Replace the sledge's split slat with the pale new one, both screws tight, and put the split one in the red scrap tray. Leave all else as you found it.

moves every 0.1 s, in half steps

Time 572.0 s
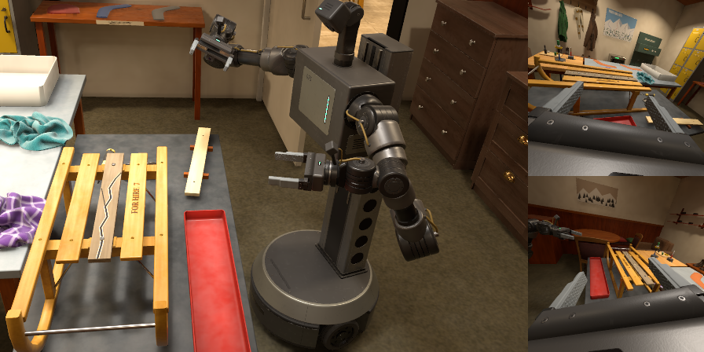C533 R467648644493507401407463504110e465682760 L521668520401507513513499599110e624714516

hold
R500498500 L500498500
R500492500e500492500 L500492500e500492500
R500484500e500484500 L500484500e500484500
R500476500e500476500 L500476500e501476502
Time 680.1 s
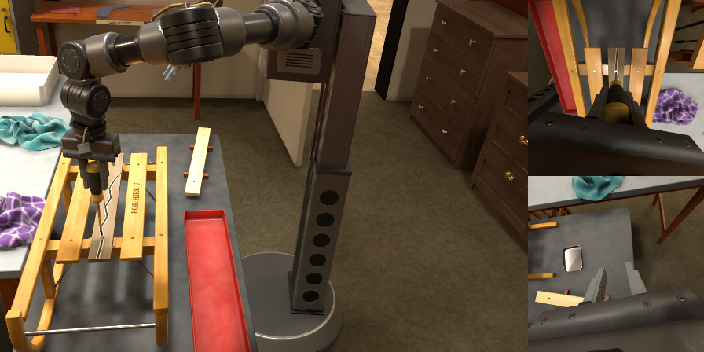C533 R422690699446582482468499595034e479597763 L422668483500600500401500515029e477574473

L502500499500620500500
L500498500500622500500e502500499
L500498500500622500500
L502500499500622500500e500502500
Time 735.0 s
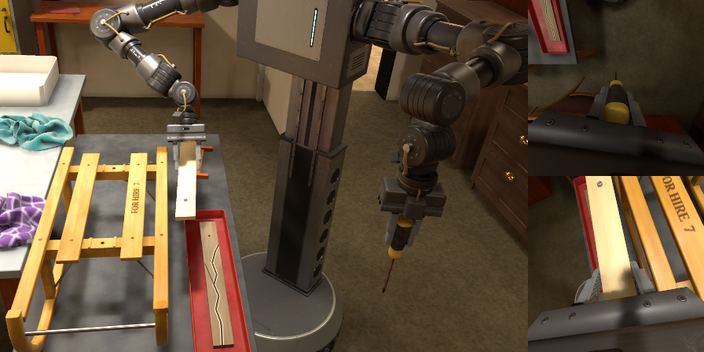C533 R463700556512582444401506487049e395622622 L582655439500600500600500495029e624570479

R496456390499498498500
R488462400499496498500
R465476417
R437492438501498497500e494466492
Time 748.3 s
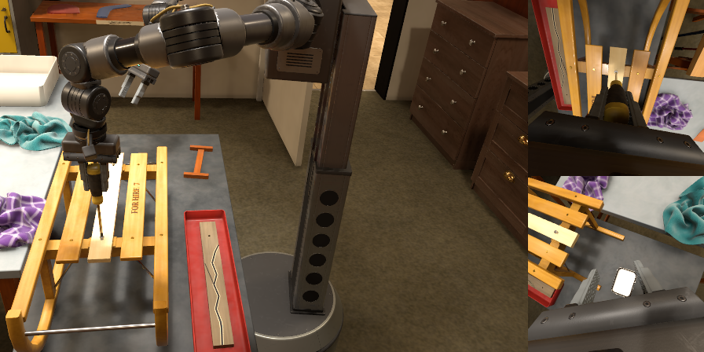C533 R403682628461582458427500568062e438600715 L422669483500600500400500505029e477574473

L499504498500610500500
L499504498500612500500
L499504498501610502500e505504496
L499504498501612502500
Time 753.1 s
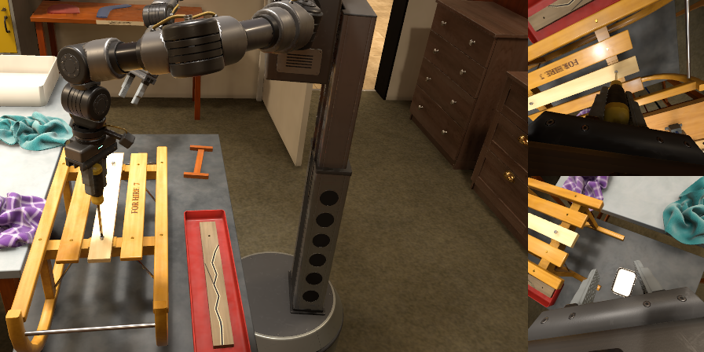C533 R403682628461582458427500568062e438600715 L422670483500600500451500413029e478579472

L500504500498622501500
L500504500500622500500e497484503
L499504498500622500500
L499504498500622500500
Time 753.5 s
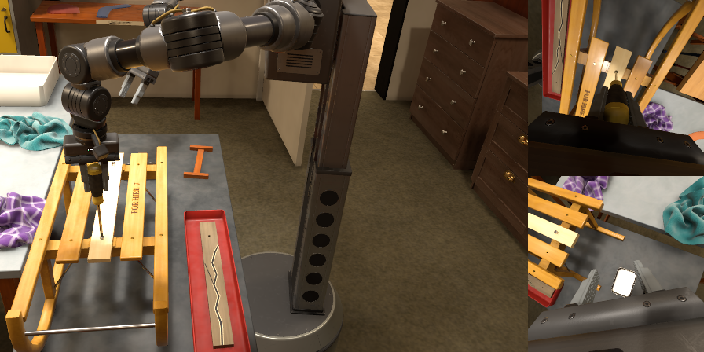C533 R403682628461582458427500568062e438600715 L422670483500600500402500481029e477576472

L500504500498624501500
L500504500498624501500
L499504498500624500500e505506496
L499504498500624500500
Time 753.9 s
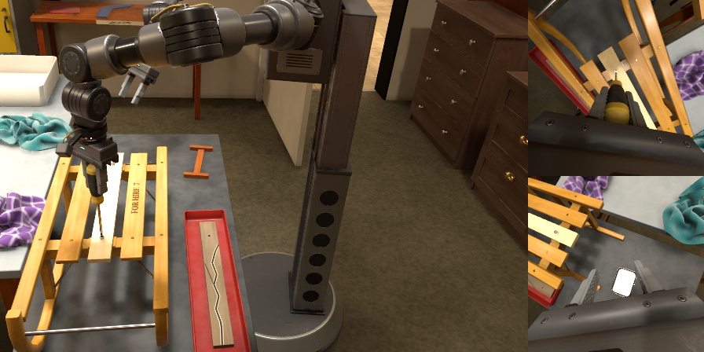C533 R403682628461582458427500568062e438600715 L422670483500600500423501563029e477575473

L499504498501622502500
L499504498501622502500e506506495
L499504498501620502500
L497504499501622502500
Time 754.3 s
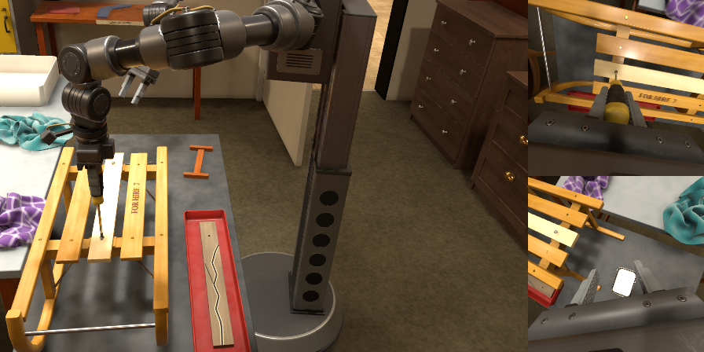C533 R403682628461582458427500568062e438600715 L423670483500600500497500600029e477576472

L498504501500624500500
L498504501500622500500e503510497
L500504500501614502500
L499504498503574501500
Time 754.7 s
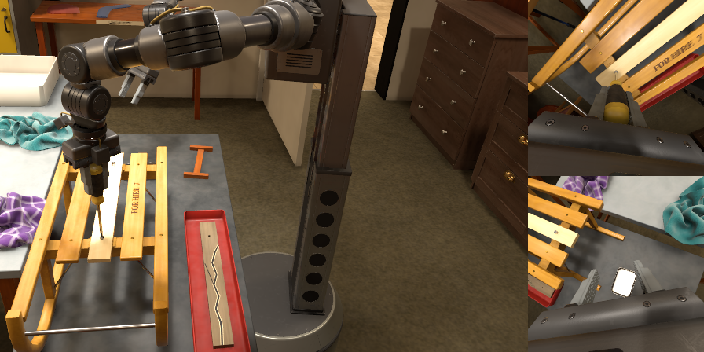C533 R403682628461582458427500568062e438600715 L422670483500600499574500568029e477576472

hold
L498504501501506502500
hold
hold
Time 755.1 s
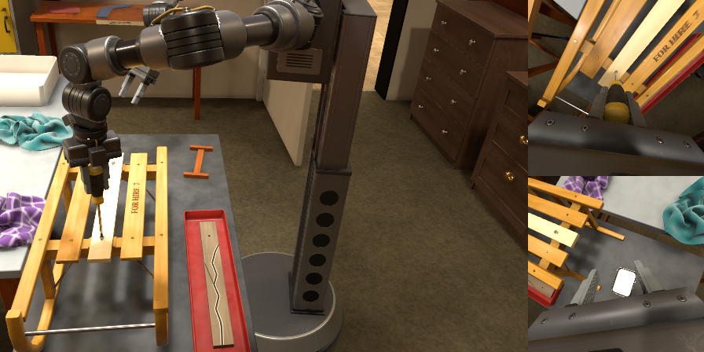C533 R403682628461582458427500568062e438600715 L423670482500600500582500557029e477576472

L498496501500496500500
L498488501501486502500
L500488500501448502500
L503494501501406502500
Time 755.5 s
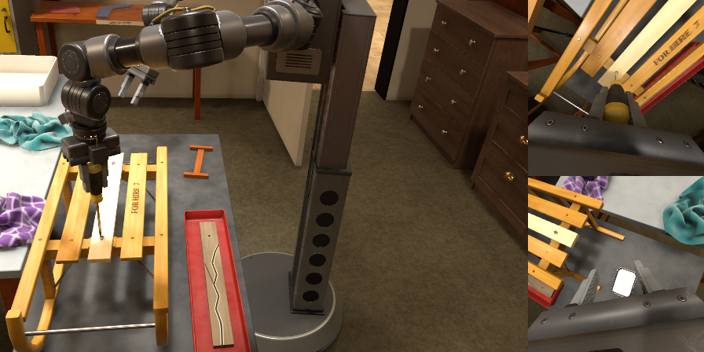C533 R403682628461582458427500568062e438600715 L422668482499600500572501569029e478576472

L503500501500384500500e498506501
L500500500500380500500
L498500501500380500500
L500500500500380500500
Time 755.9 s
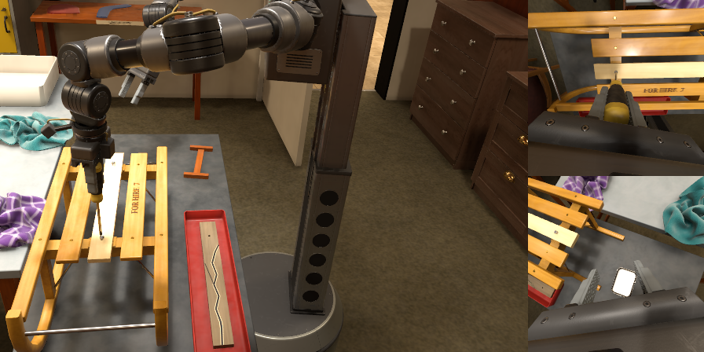C533 R403682628461582458427500568062e438600715 L422668483500600500496500600029e478578471

L500500500500380500500
L502498499500378500500e500504500
L503498501500378500500e500496500
L501498502500380500500
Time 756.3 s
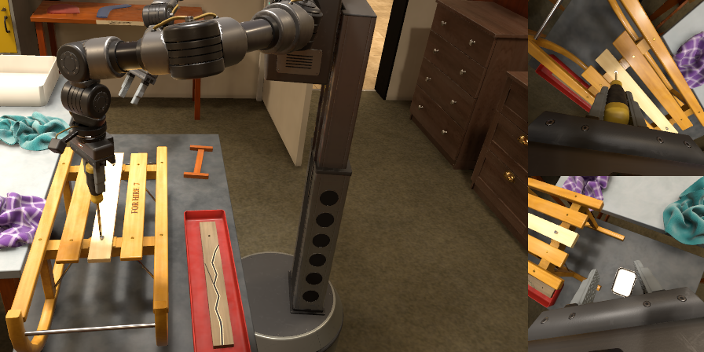C533 R403682628461582458427500568062e438600715 L422668482500600500421500562029e478579471

L499500503500380500500e503504497
L500500500500380500500e500498500
L500498500500380500500
L500498500500378500500e500500500
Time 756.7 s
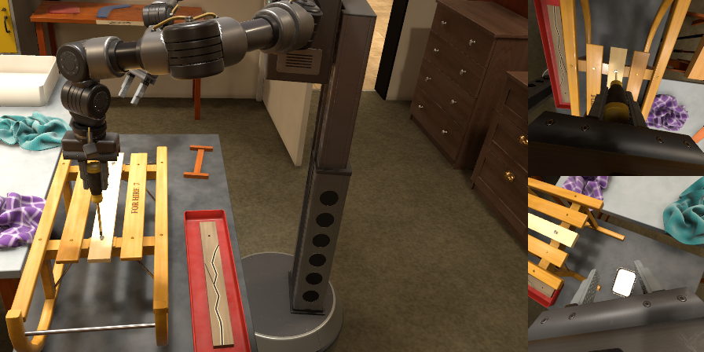C533 R403682628461582458427500568062e438600715 L422668483500600500402500481029e478579471

L500500500500380500500e500494500
L498498501501380502500
L500500500500378500500e500504500
L502500499500380500500e502494499
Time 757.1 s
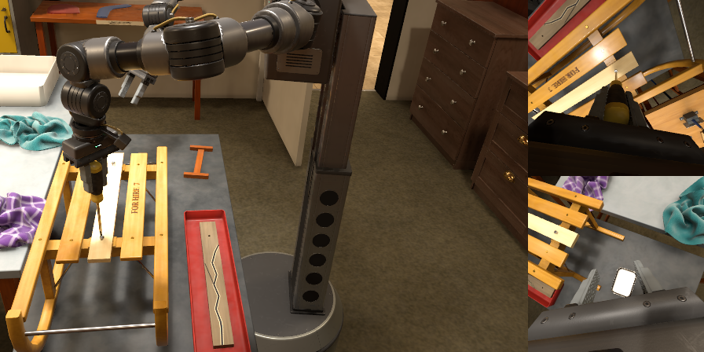C533 R403682628461582458427500568062e438600715 L422668482500600500451500413029e478580471

L500498500500380500500
L501498502500380500500
L503500501500380500500e500506500
L502500499500388500500
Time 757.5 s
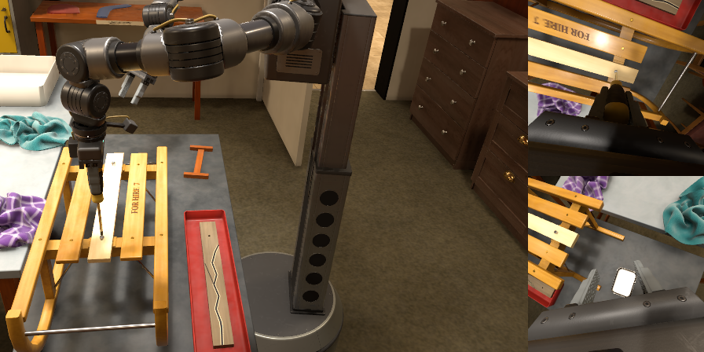C533 R403682628461582458427500568062e438600715 L422668482500600500534500406029e478580471

L500506500501426502500
L500512500501478502500
L501510502500544500500
L500506500500592500500
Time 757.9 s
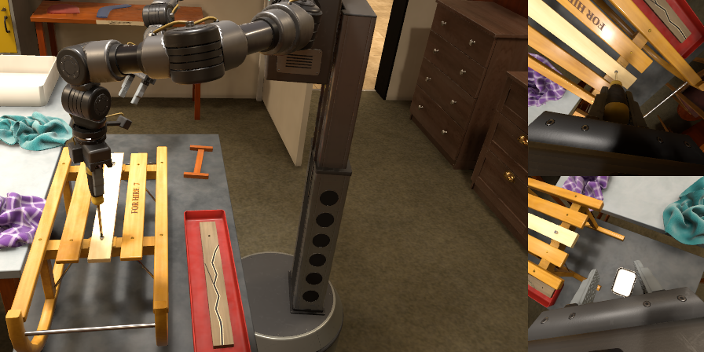C533 R403682628461582458427500568062e438600715 L422670482500600500552500415029e478581471

L500504500500616500500
L500504500500622500500e497484503
L500504500500622500500
L500504500499624498500
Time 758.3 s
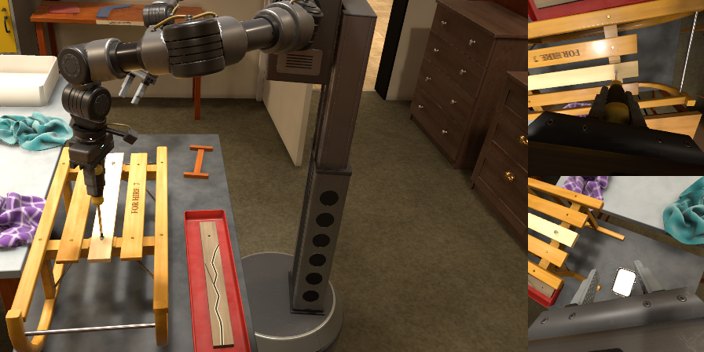C533 R403682628461582458427500568062e438600715 L422670483500600500471500404029e478579471

L500504500500624500500
L500504500500624500500
L500504500498622501500
L500504500498622501500
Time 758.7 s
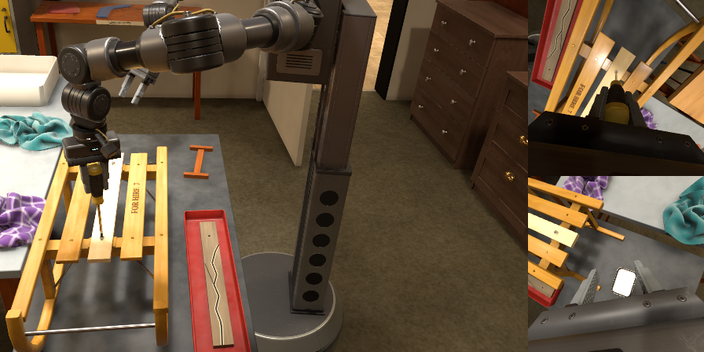C533 R403682628461582458427500568062e438600715 L422670483500600500408500460029e477577472

L499504498500624500500
L499504498500624500500
L499504498500624500500
L500504500498622501500
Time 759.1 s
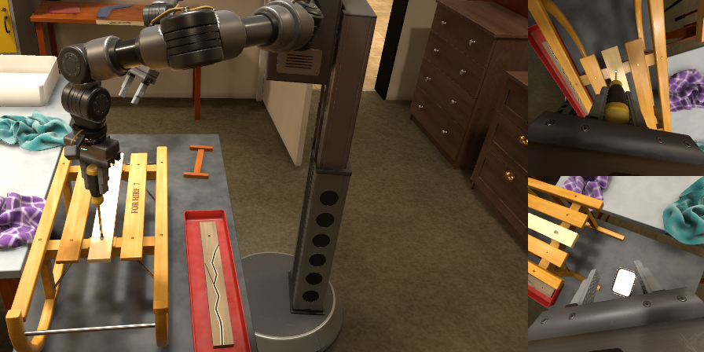C533 R403682628461582458427500568062e438600715 L422670483500600500410500544029e477575473

L500504500499624503500e505506496
L499504498501624502500
L499504498500622500500
L497504499500622500500e500502500
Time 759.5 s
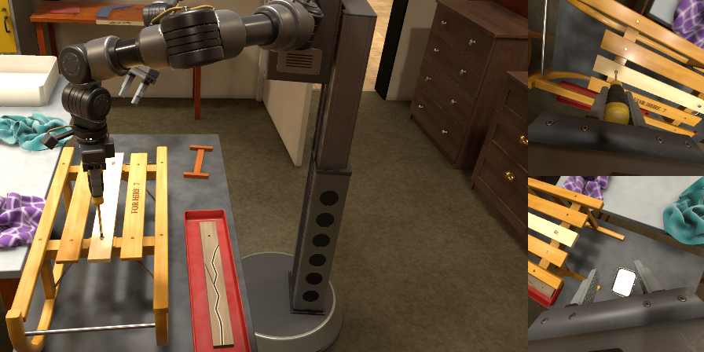C533 R403682628461582458427500568062e438600715 L423670483500600500476500597029e477575473

L497504499500622500500
L499504498501624502500
L500504500501624502500e506502495
L500504500501616502500
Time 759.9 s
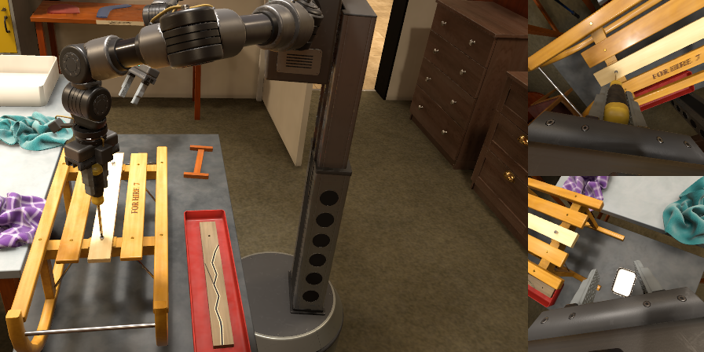C533 R403682628461582458427500568062e438600715 L423670483500600499558501581029e477575473

L497504499503576501500
hold
L498504501500508500500
hold
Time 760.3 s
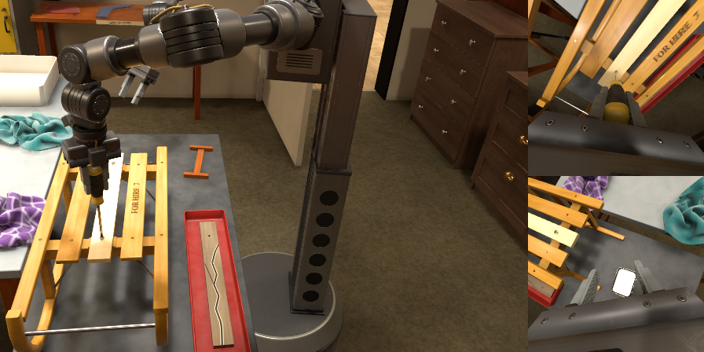C533 R403682628461582458427500568062e438600715 L422670482500600500582500557029e476575473

hold
L500496500501496502500
L500488500501486502500
L500488500501448502500
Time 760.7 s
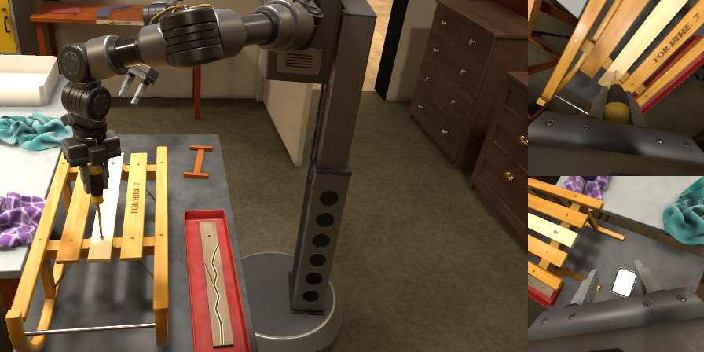C533 R403682628461582458427500568062e439600715 L422669482500600500580500561029e477575472

L501496502501406502500
L501500502500384500500
L500500500500380500500
L500500500500382500500
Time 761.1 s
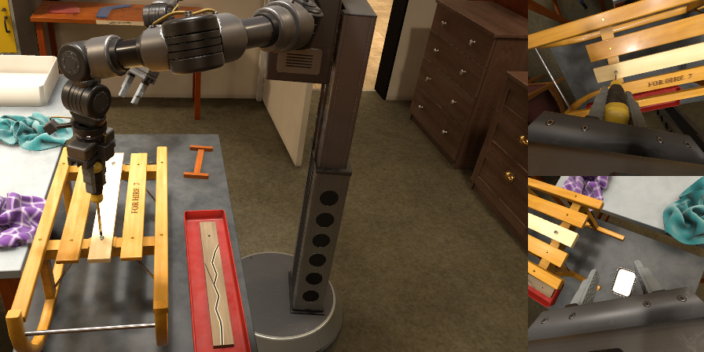C533 R403682628461582458427500568062e438600715 L422669483500600500517500599029e478577472

L500500500500380500500
L502498499500380500500
L500498500501378502500e502500499
L501498502500378500500
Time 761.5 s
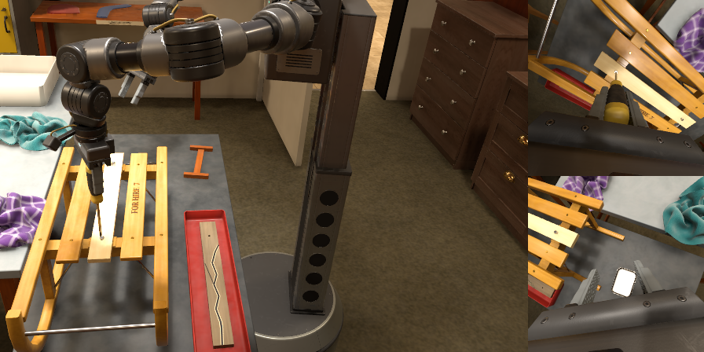C533 R403682628461582458427500568062e439600715 L422669482500600500436500577029e478580471

L499498503500382500500e498502501
L501500502500380500500e500498500
L500500500500380500500e502490499
L500498500500380500500
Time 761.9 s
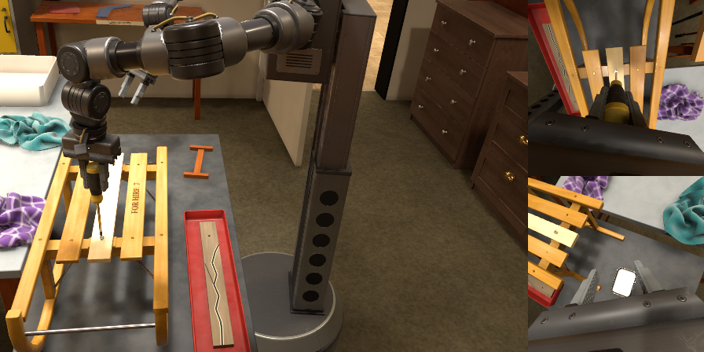C533 R403682628461582458427500568062e438600715 L422669483500600500400500502029e478579471

L500498500500380500500e500498500
L500500500500380500500
L500500500500380500500e498504501
L502500499500380500500e500502500
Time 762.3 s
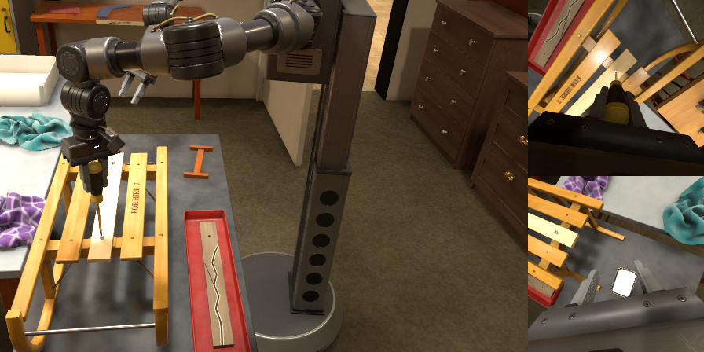C533 R403682628461582458427500568062e438600715 L422669483500600500433500426029e478580471

L500498500501378502500e504492498
L501498502501378502500
L501498502500382500500e498504501
L502500499500380500500e500496500
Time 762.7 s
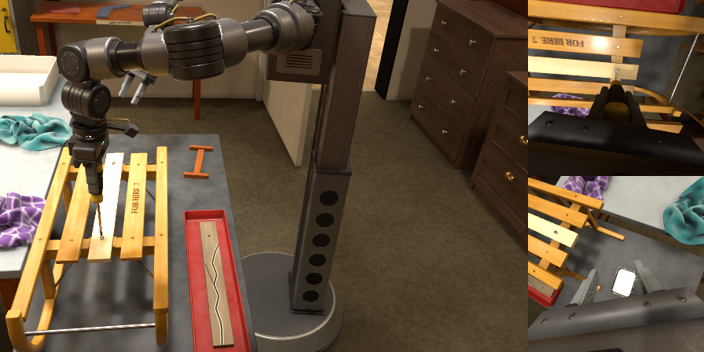C533 R403682628461582458427500568062e438600715 L422668483500600500514500401029e478580471

L500500500500388500500
L500506500500428500500
L500512500500480500500
L500510500500544500500
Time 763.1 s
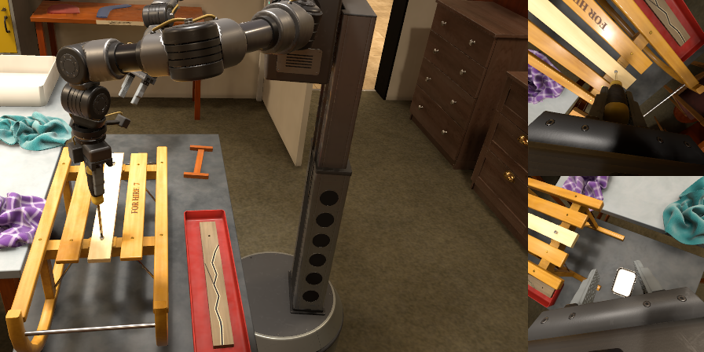C533 R403682628461582458427500568062e438600715 L422670482500600500561500421029e478580471

L500504500500592500500e500492500
L500504500500616500500
L500504500500622500500
L500504500500622500500
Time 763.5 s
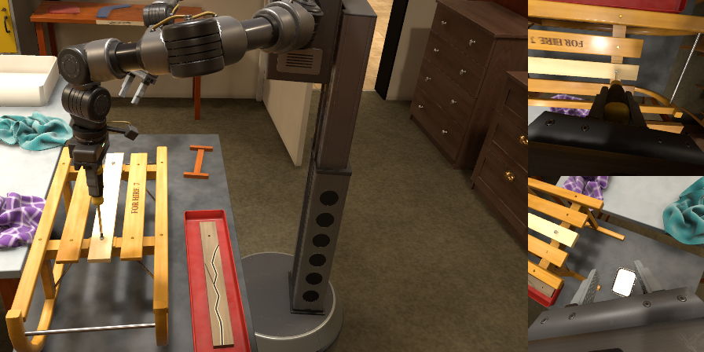C533 R403682628461582458427500568062e439600715 L422670483500600500493500400029e478579472

L500504500500624500500
L500504500500622500500e497486503
L500504500500622500500
L500504500498622501500
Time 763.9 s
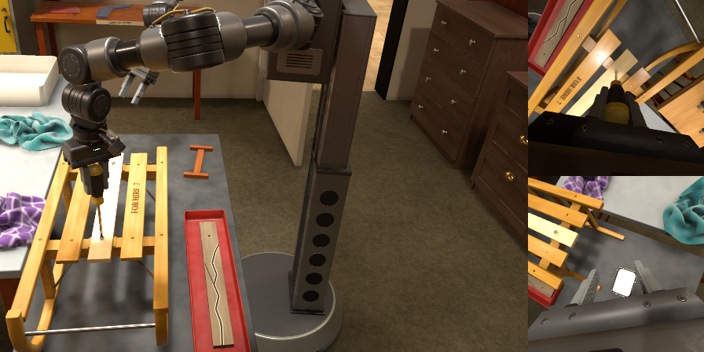C533 R403682628461582458427500568062e438600715 L422670483500600500418500442029e477576472

L500504500498620501500
L499504498500622500500
L499504498500624500500e498504501
L499504498498622501500
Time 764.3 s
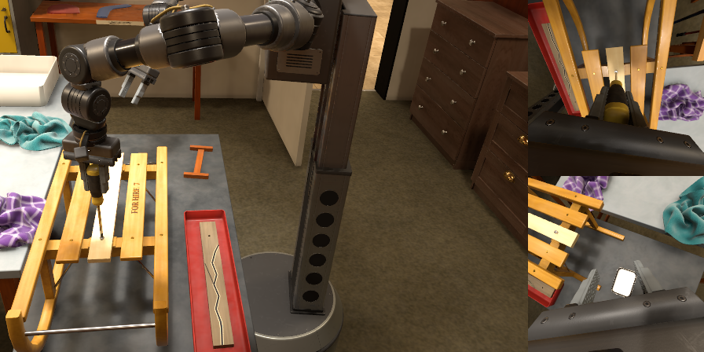C533 R403682628461582458427500568062e438600715 L422670483500600500403500524029e477575473

L500504500498622501500
L499504498501622502500e505510496
L499504498500622500500
L499504498501622502500
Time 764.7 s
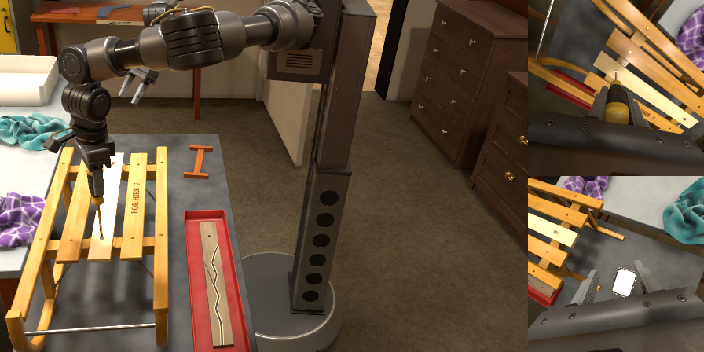C533 R403682628461582458427500568062e438600715 L422670483500600500456500590029e477576472

L500504500501622502500e500502500
L498504501501622502500
L498504501500622500500
L498504501500622500500e500504500
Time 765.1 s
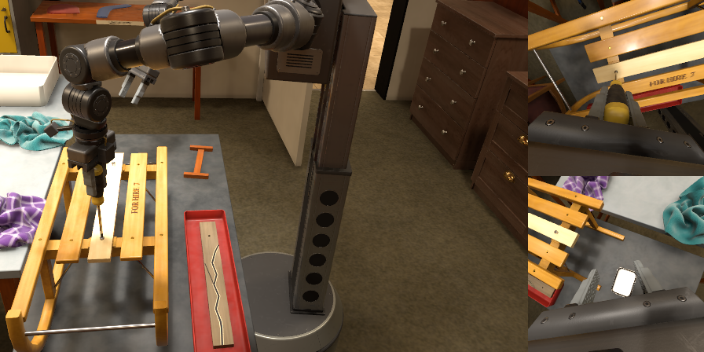C533 R403682628461582458427500568062e438600715 L423670483500600500540500592029e477575473

L498504501500614500500
L499504498503574501500
L499504498503530501500
L500504500
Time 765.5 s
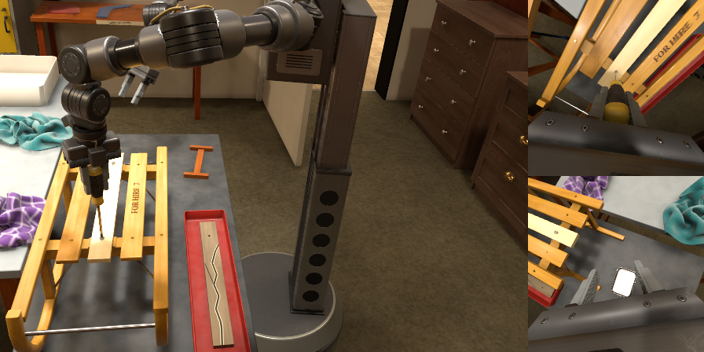C533 R403682628461582458427500568062e438600715 L422670482500600500582500557029e477575473

hold
hold
L498496501501496502500
L500488500501486502500
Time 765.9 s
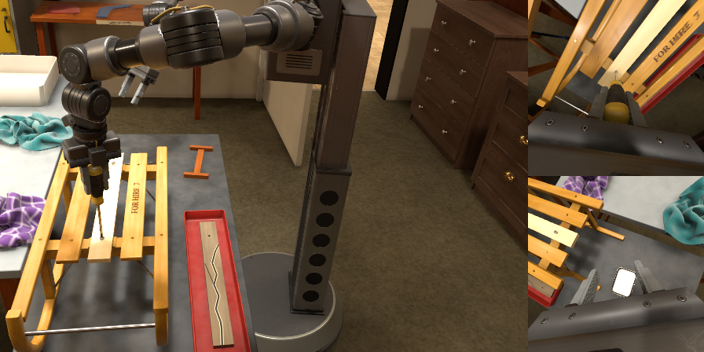C533 R403682628461582458427500568062e438600715 L422670482500600500581500559029e477575473

L498488501501448502500
L501494502500406500500
L501500502500384500500
L501500502500380500500
